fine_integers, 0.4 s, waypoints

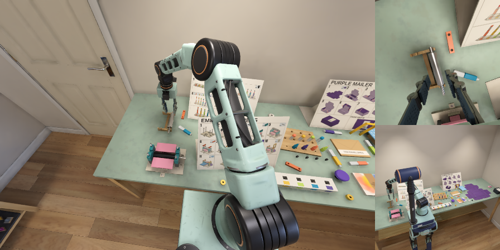R 567 309 126, 1 0 -100, -1 -100 0, 42. Base. Head 6 53. Camera -6 142 754, 60 6 -80, 11 -99 0
56701,30866,12616,31414,-197,182,4174,0,0,0,1057,9263

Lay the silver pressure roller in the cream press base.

56695,30971,12090,31395,-196,181,4174,-9,-147,0,1056,9262
